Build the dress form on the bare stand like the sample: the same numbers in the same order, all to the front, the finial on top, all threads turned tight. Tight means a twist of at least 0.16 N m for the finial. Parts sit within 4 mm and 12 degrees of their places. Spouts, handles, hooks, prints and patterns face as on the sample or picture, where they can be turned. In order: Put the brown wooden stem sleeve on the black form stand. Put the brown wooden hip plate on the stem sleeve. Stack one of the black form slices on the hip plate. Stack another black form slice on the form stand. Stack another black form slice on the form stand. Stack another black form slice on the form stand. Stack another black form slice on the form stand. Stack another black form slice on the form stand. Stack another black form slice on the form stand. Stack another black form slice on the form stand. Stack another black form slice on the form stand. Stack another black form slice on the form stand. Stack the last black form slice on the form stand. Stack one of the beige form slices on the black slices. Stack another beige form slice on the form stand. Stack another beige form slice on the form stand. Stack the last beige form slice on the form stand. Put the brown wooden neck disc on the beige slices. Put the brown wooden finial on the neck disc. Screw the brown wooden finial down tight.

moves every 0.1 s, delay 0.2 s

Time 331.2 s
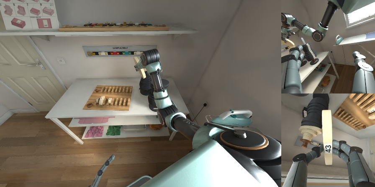C543 R502582415479561576413524457016t500484645i512516646m488516646e538605322 L482618262583495556553540425126t500575645i512426647m488426647e462611157 E474543

hold
Rt500526487i500477490m500476489
hold
hold
hold
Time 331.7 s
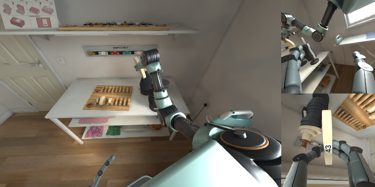C543 R503582414479561576413524457016t500483645i512516646m488516646e539605321 L482618262583495556553540425126t500575645i512426647m488426647e463611155 E474543

R501491498504499499500
R504482496508498497500
R507473493512497496500
R510469491514497495500
R512467490516498493500
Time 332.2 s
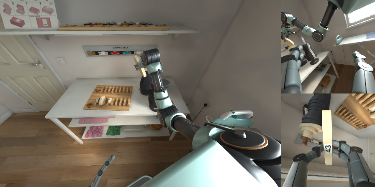C543 R503579414479557579414528457016t500483645i512516646m488516646e539605321 L482618262583495556553540425126t500575645i512426647m488426647e463611155 E474543

R514468490517499492500
R516469489517499491500
R518473488517499490500
R520476487516500489500
R521480487515501488500
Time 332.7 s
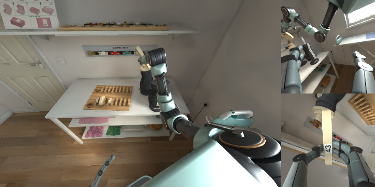C543 R510563410482536592421550465016t500483645i512516646m488516646e543608319 L482618262583495556553540425126t500575645i512426647m488426647e463611156 E474543

R522483487514502487500
R522487487513503487500
R522492488513503486500
R521496489512503485500
R520501490510503484500
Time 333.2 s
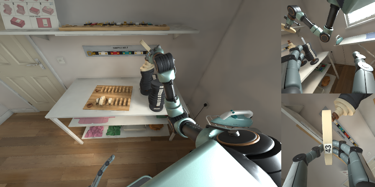C543 R520553404488515598433572481016t500483645i512516646m488516646e554613316 L482618262583495556553540425126t500575645i512426647m488426647e463611156 E474543

R520505491508502483500
R519510493506502482500
R518514494505502482500
R517520497504502482500
R517524499502501482500
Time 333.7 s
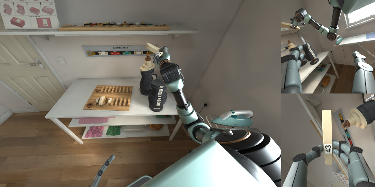C543 R532554399495499600460592499016t500483645i512516646m488516646e573615309 L482618262583495556553540425126t500575645i512426647m488426647e462611156 E474543

R517528501500501482500
R517530503499500483500
R514525503498500487500
R511519503498500491500
R505510501498501496500
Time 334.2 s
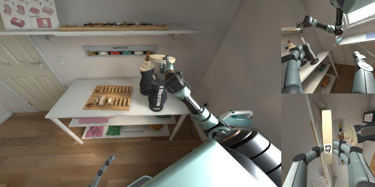C543 R540566399496497600489599503016t500483645i512516646m488516646e597609299 L482618262583495556553540425126t500575645i512426647m488426647e462611156 E474543

hold
R499499498500500500500
hold
R500498499
R500500499
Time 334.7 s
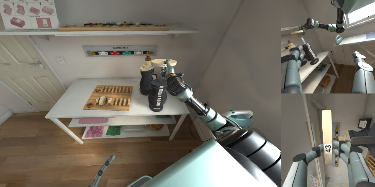C543 R544573401497500600500600500016t500483645i512516646m488516646e602606297 L482618262583495556553540425126t500575645i512426647m488426647e462611156 E474543

R500508499
R499517499499500500500
R500520499499500499500
R500519500499500499500
R500511499
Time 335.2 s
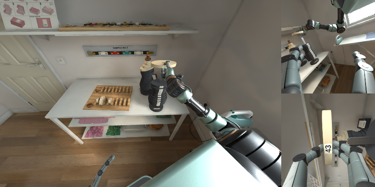C543 R544577401496501600500600499016t500483645i512516646m488516646e602608296 L482618262583495556553540425126t500575645i512426647m488426647e462611156 E474543

hold
hold
hold
R499500499
R499502499
R499507499
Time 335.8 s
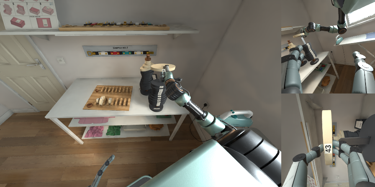C543 R544582401496502600501600498016t500483645i512516646m488516646e601610293 L482618262583495556553540425126t500575645i512426647m488426647e462611156 E474543

R499510499
R499511499
R500510498
R500508498
R500507499
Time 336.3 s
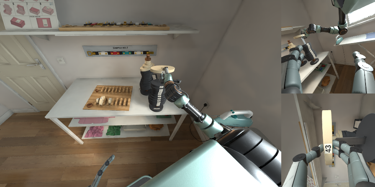C543 R543586401496502600501600498016t500483645i512516646m488516646e599613291 L482618262583495556553540425126t500575645i512426647m488426647e462611156 E474543

R500506499
R499506499
R499503499
hold
hold
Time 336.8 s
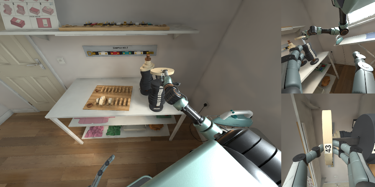C543 R543591401496502600501600498016t500483645i512516646m488516646e598615288 L482618262583495556553540425126t500575645i512426647m488426647e462611156 E474543

R500507499
R500516499
R500523499
R499523498
R499518498
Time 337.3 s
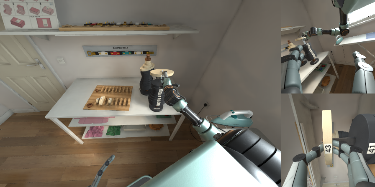C543 R544595401496502600501600498016t500483645i512516646m488516646e597616286 L482618262583495556553540425126t500575645i512426647m488426647e462611156 E474543

R500513499
R500506499
hold
hold
hold
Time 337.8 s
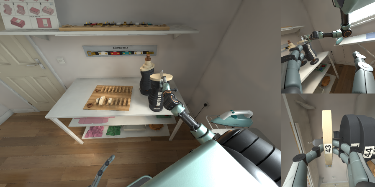C543 R544604401496502600501600498016t500483645i512516646m488516646e594620282 L482618262583495556553540425126t500575645i512426647m488426647e462611156 E474543

Rt500513495i500488496m500487495
Rt500499500i500499500m500499500
R500500495t500499500i500501500m500501500
R500503491t500498500i500503500m500503500
R500505489t500498500i500504500m500504500
R500506489
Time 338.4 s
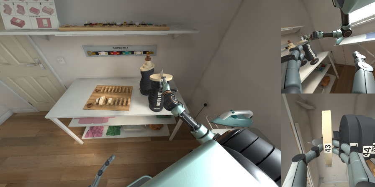C543 R544604400496502600501600498020t500481645i512518647m488517647e594620281 L482618262583495556553540425126t500575645i512426647m488426647e462611156 E474543

R500506489
R500506490
R500507492
R500508493t500499500i500501500m500501500
R500507491t500498500m500502500
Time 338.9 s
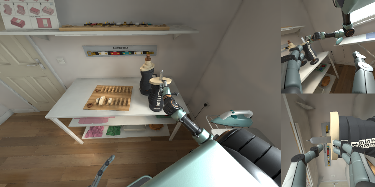C543 R544608395496501600501600499025t500479645i512521647m488521647e595621276 L482618262583495556553540425126t500575645i512426647m488426647e462611156 E474543

R500503486
R501497476i500501500
R502493470500501500500t500499500
R506494471498504504500
R511498477496509508500
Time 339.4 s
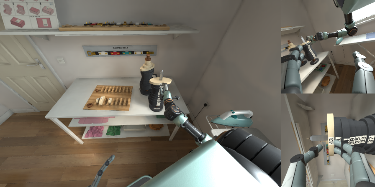C543 R544610387496502600501600498028t500477645i512522647m488523647e597620270 L482618262583495556553540425126t500575645i512426647m488426647e462611156 E474543

R514504485495512511500
R515509492494513512500
R514512495493513512500
R512514496493513512500
R511516497492513513500
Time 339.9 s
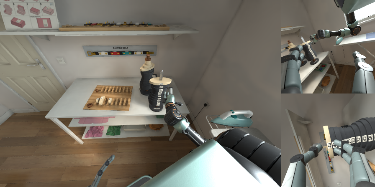C543 R551612378513511599483598491029t500477645i512522647m488523647e597621264 L482618262583495556553540425126t500575645i512426647m488426647e462611156 E474543

R509518498492513513500
R507519498492512512500
R505521498492512513500
R502522498492512513500
R500522499492511513500
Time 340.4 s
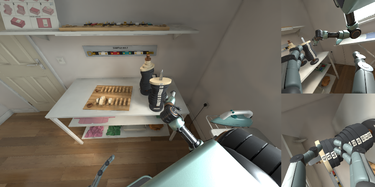C543 R557622376530530590458590485029t500477645i512523647m488523647e587626264 L482618262583495556553540425126t500575645i512426647m488426647e462611156 E474543

R497523499491511513500
R494524500491511513500
R491523500491510513500
R488524501491511514500
R485523501491510514500
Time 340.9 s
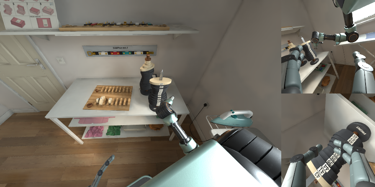C543 R556634376538549579437576483029t500477645i512523647m488523647e576631268 L482618262583495556553540425126t500575645i512426647m488426647e462611156 E474543

R483523502491510514500
R480522502490510513500
R477521503490510513500
R474520504490509513500
R471519504490509514500
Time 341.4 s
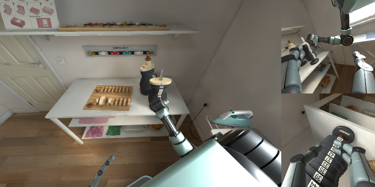C543 R546648377536572559416553486029t500477645i512523647m488523647e563632276 L482618262583495556553540425126t500575645i512426647m488426647e462611156 E474543

R469516505490510513500
R466514505489510513500
R463512506488510513500
R462510507489509512500
R460507507489510512500
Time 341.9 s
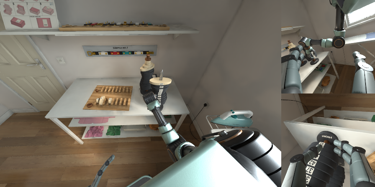C543 R530658379525589538404529495029t500476645i512523647m488523647e550630287 L482618262583495556553540425126t500575645i512426647m488426647e463611156 E474543

R459504507488511512500
R460501508488511511500
R460498508489511511500
R464496507490511509500
R468494507490511508500
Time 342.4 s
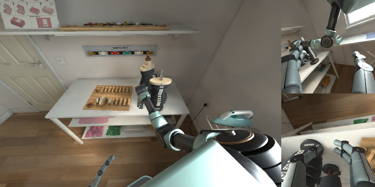C543 R508662383511598514401509510029t500476645i512523647m488523647e536621302 L482618262583495556553540425126t500575645i512426647m488426647e463611156 E474543

R477494506492509506500
R486495504495506504500
R494497501498503502500
R498498500
R500499499
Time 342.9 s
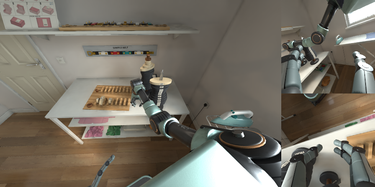C543 R495660386501600499403501525029t500476645i512523647m488523647e529609314 L482618262583495556553540425126t500575645i512426647m488426647e463611155 E474543

hold
hold
hold
R502499499
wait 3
B503501501
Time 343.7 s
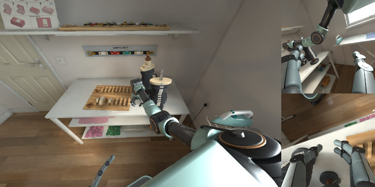C543 R495659386501600499403501525029t500476645i512523647m488523647e529608315 L482618262583495556553540425126t500575645i512426647m488426647e463611155 E474543

B510504505
B521509510
B533514514
B543519518
R496502503 B550522522
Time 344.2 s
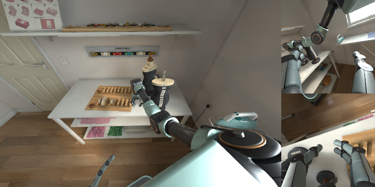C543 R494659387500600500403500525029t500476645i512523647m488523647e527608316 L482618262583495556553540425126t500575645i512426647m488426647e461611157 E474543

B555525525
B560526527
B561527528
B560527528
B558526527
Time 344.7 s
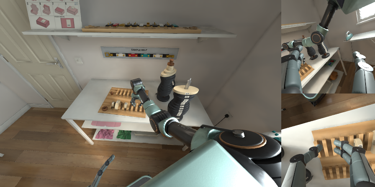C543 R495660386501600499403501525029t500476645i512523647m488523647e532608312 L482618262583495556553540425126t500575645i512426647m488426647e465611154 E474543

B553524524
B546521521
B537517517
B526511512
B516507507
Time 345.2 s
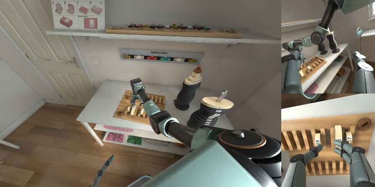C543 R495660385501600499403501525029t500476645i512523647m488523647e532608312 L483618261583494556553539425126t500575645i512426647m488426647e465610153 E474543

hold
hold
hold
hold
hold
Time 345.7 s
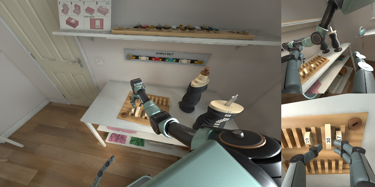C543 R495659386501600499403501525029t500476645i512523647m488523647e529609314 L483618261583495556553540425126t500575645i512426647m488426647e463610155 E474543

hold
hold
hold
hold
R501509500
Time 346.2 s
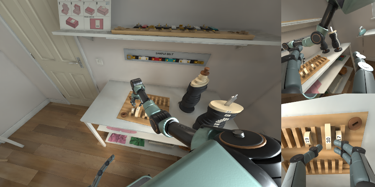C543 R495660386501600499403501525029t500476645i512523647m488523647e529608314 L482618262583495556553540425126t500575645i512426647m488426647e463611155 E474543

R501520502500500501500
R501529502
R501532501
R501528500500500500500
R501518500
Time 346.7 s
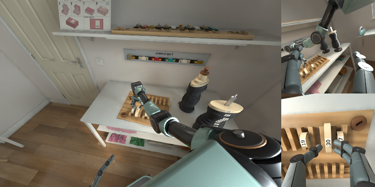C543 R495669387500600499403500525029t500476645i512523647m488523647e529608315 L482618262583495556553540425126t500575645i512426647m488426647e463611155 E474543

R501508499
hold
hold
R500502499t500504500i500496500m500495500
R500503500t500505500i500495500
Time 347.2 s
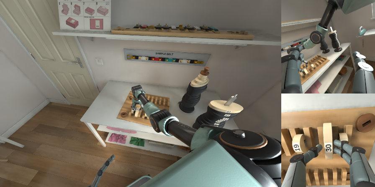C543 R495676387500600499403500525029t500476645i512523647m488523647e529607316 L482618262583495556553540425126t500575645i512426647m488426647e463611155 E474543

R500502500t500505500i500495500m500494500
Rt500505500i500495500m500494500
Rt500501500i500495500m500494500
Rt500505498i500496498m500496498
Rt500516493i500488495m500488495
